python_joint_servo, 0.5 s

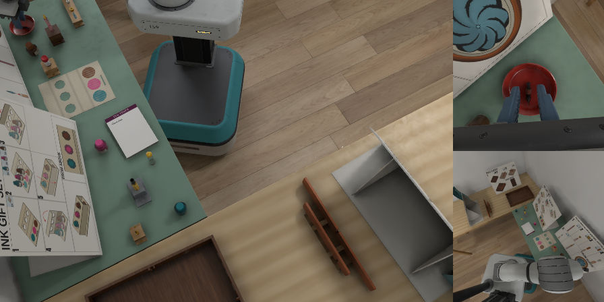R joints 78 39 116 -1 14 -169, 169 -497 36, 4 -17 -98, -100 -3 -3, 24. Torso joints 502. Base. Camera 1018 297 1206, -38 -5 -92, -13 99 0
arm.servo_j([1.354, 0.685, 2.032, -0.010, 0.246, -2.947])
arm.gripper.move(0.024)
torso.move(0.502)
base.move(0.000, 0.000, 0.000)

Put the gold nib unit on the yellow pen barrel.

arm.servo_j([1.270, 0.512, 2.072, -0.005, 0.408, -2.948])
